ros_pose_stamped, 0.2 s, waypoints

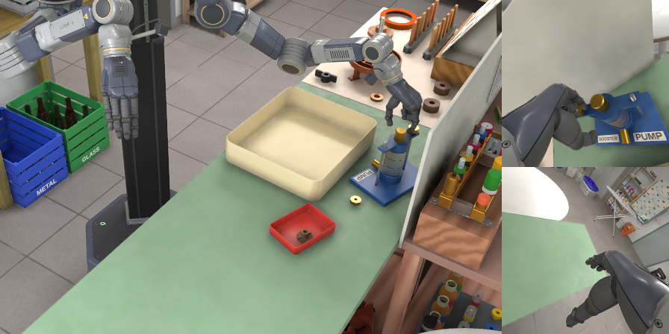R 574 -57 394, 0 0 -100, 100 0 0, 96, tips 15 -12 123, 21 106 124, 4 106 125, -13 107 122, -28 104 102. L 414 699 176, 0 0 -100, -68 -73 0, 28, tips 15 -16 124, 16 -74 125, 6 -44 74, -10 -40 66, -21 -39 60. Base. Camera 1816 -81 1268, -75 19 -64, 21 98 5
right_pose: {position: {x: 0.5736, y: -0.0566, z: 0.3941}, orientation: {x: -0.707, y: -0.707, z: 0.002, w: 0.001}}
right_gripper: {position: 0.0960}
right_thumb: {thumb_x: 0.0150, thumb_y: -0.0120, thumb_z: 0.1231}
right_index: {index_x: 0.0211, index_y: 0.1056, index_z: 0.1242}
right_middle: {middle_x: 0.0040, middle_y: 0.1063, middle_z: 0.1253}
right_ring: {ring_x: -0.0125, ring_y: 0.1067, ring_z: 0.1216}
right_little: {little_x: -0.0281, little_y: 0.1044, little_z: 0.1022}
left_pose: {position: {x: 0.4140, y: 0.6993, z: 0.1759}, orientation: {x: 0.931, y: -0.365, z: 0.001, w: 0.000}}
left_gripper: {position: 0.0278}
left_thumb: {thumb_x: 0.0146, thumb_y: -0.0159, thumb_z: 0.1240}
left_index: {index_x: 0.0164, index_y: -0.0738, index_z: 0.1247}
left_middle: {middle_x: 0.0061, middle_y: -0.0436, middle_z: 0.0743}
left_ring: {ring_x: -0.0097, ring_y: -0.0402, ring_z: 0.0660}
left_little: {little_x: -0.0211, little_y: -0.0392, little_z: 0.0595}
base: {forward: 0.0000, left: 0.0000, turn_left: 0.000}

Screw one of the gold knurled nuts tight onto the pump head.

right_pose: {position: {x: 0.5726, y: -0.0555, z: 0.3947}, orientation: {x: -0.707, y: -0.707, z: 0.002, w: 0.000}}
left_pose: {position: {x: 0.4071, y: 0.6934, z: 0.1749}, orientation: {x: 0.931, y: -0.365, z: 0.001, w: 0.002}}
left_gripper: {position: 0.0264}
left_thumb: {thumb_x: 0.0155, thumb_y: -0.0160, thumb_z: 0.1240}
left_index: {index_x: 0.0162, index_y: -0.0706, index_z: 0.1243}
left_middle: {middle_x: 0.0061, middle_y: -0.0437, middle_z: 0.0740}
left_ring: {ring_x: -0.0098, ring_y: -0.0401, ring_z: 0.0659}
left_little: {little_x: -0.0208, little_y: -0.0392, little_z: 0.0596}
base: {forward: -0.0001, left: -0.0001, turn_left: 0.001}
